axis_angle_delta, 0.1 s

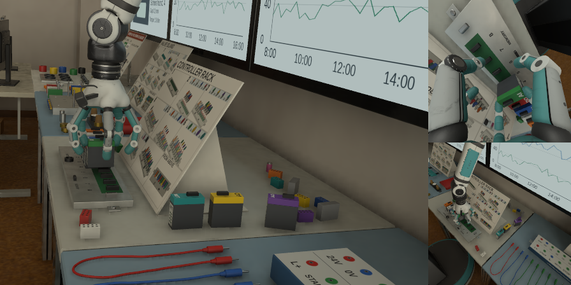R 258 -94 867, 1 3 -100, -2 100 3, 93, tips 0 -54 147, 51 -16 146, 34 44 147, -34 43 147, -51 -16 146. Base. Camera 124 -1185 1160, 32 92 -24, 95 -31 9

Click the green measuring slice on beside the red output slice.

position: 0.0 0.0 -0.4; rotation: -0.96 0.15 0.25 0.1; gripper: 7.8; thumb: 0.0 0.0 0.0; index: 0.0 0.0 0.0; middle: -3.3 -0.6 -0.8; ring: 3.2 -0.5 -0.7; little: 0.0 0.0 0.0
base: 0.0 0.0 0.0
